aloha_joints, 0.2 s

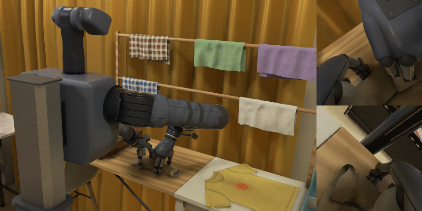R joints 76 35 -103 87 112 -83 -129, 430 -157 17, 6 11 -99, -99 12 -5, 61, tips 15 9 124, 24 86 125, 6 85 125, -10 40 66, -21 39 59. L joints 60 16 -98 109 17 -81 97, 442 -61 17, 4 -12 -99, -99 12 -5, 62, tips 15 -8 125, 24 -85 125, 6 -85 125, -10 -41 66, -21 -39 59. Torso joints 703. Base. Camera -715 -689 680, 86 43 -28, 46 -89 4
[1.050, 0.280, -1.705, 1.897, 0.297, -1.405, 1.688, 0.65, 0.015, -0.008, 0.125, 0.024, -0.085, 0.125, 0.006, -0.085, 0.125, -0.010, -0.041, 0.066, -0.021, -0.039, 0.059, 1.330, 0.616, -1.793, 1.515, 1.958, -1.451, -2.254, 0.64, 0.015, 0.009, 0.124, 0.024, 0.086, 0.125, 0.006, 0.085, 0.125, -0.010, 0.040, 0.066, -0.021, 0.039, 0.059, 0.703, 0.000, 0.000, 0.000]

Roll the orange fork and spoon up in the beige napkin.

[1.049, 0.279, -1.706, 1.894, 0.293, -1.403, 1.689, 0.47, 0.016, -0.019, 0.124, 0.023, -0.080, 0.125, 0.006, -0.080, 0.124, -0.010, -0.041, 0.063, -0.021, -0.039, 0.057, 1.330, 0.616, -1.793, 1.513, 1.957, -1.450, -2.256, 0.46, 0.015, 0.017, 0.124, 0.024, 0.080, 0.125, 0.006, 0.081, 0.125, -0.010, 0.040, 0.065, -0.021, 0.039, 0.058, 0.702, 0.000, 0.000, 0.000]
